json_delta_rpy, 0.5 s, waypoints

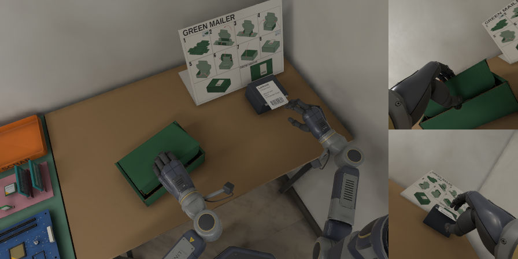R 481 -448 93, 83 1 -56, 56 0 83, 44, tips 15 17 124, 24 77 126, 6 76 125, -9 40 66, -22 39 59. L 551 7 116, 67 -7 -74, -74 -7 -66, 50, tips 14 -14 124, 21 -78 126, 4 -80 125, -12 -79 122, -28 -76 109. Base. Camera 268 109 883, 39 -26 -88, -56 -83 -1

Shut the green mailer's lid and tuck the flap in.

{"right": {"position": {"x": 21.6, "y": -3.4, "z": -9.3}, "rotation": {"roll": -0.2, "pitch": 0.0, "yaw": 0.0}, "grip": 0.22, "thumb": {"thumb_x": 0.0, "thumb_y": 12.1, "thumb_z": 0.0}, "index": {"index_x": 0.0, "index_y": -13.0, "index_z": 0.0}, "middle": {"middle_x": 0.0, "middle_y": -11.7, "middle_z": 0.0}, "ring": {"ring_x": 0.0, "ring_y": 0.0, "ring_z": 0.1}, "little": {"little_x": 0.2, "little_y": 0.0, "little_z": -0.4}}, "left": {"position": {"x": -8.4, "y": -0.2, "z": -7.8}, "rotation": {"roll": -1.4, "pitch": 13.1, "yaw": -0.2}, "grip": 0.51, "thumb": {"thumb_x": -0.1, "thumb_y": 0.3, "thumb_z": 0.1}, "index": {"index_x": 0.0, "index_y": -0.1, "index_z": 0.0}, "middle": {"middle_x": 0.0, "middle_y": -0.1, "middle_z": 0.0}, "ring": {"ring_x": 0.0, "ring_y": -0.5, "ring_z": 0.0}, "little": {"little_x": 0.0, "little_y": -0.9, "little_z": 0.0}}, "base": {"forward": -0.1, "left": 0.0, "turn_left": 0.0}}
